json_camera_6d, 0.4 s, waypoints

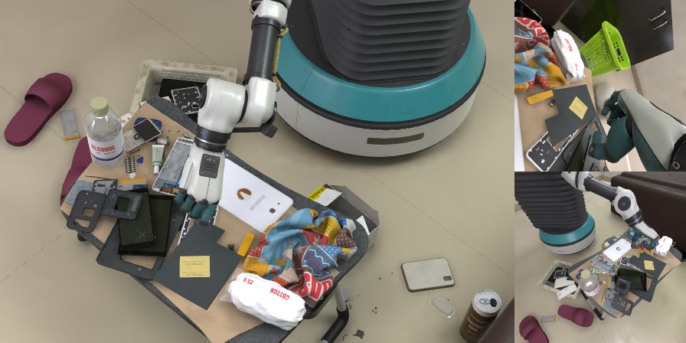R -116 71 1616, -36 56 74, 5 81 -59, 18, tips 17 23 106, 17 70 107, 6 43 74, -10 40 66, -21 39 59. Camera 1716, 3 -60 -80
{"arm": {"position": [-0.116, 0.071, 1.616], "rotation": [0.931, 0.179, 0.319, 0.046, 0.807, -0.589], "gripper": 0.018, "thumb": [0.017, 0.023, 0.106], "index": [0.017, 0.070, 0.107], "middle": [0.006, 0.043, 0.074], "ring": [-0.010, 0.040, 0.066], "little": [-0.021, 0.039, 0.059]}}

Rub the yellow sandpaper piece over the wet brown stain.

{"arm": {"position": [-0.117, 0.109, 1.661], "rotation": [0.929, 0.184, 0.320, 0.047, 0.801, -0.597], "gripper": 0.018, "thumb": [0.017, 0.023, 0.106], "index": [0.017, 0.070, 0.107], "middle": [0.006, 0.043, 0.074], "ring": [-0.010, 0.040, 0.066], "little": [-0.021, 0.039, 0.059]}}
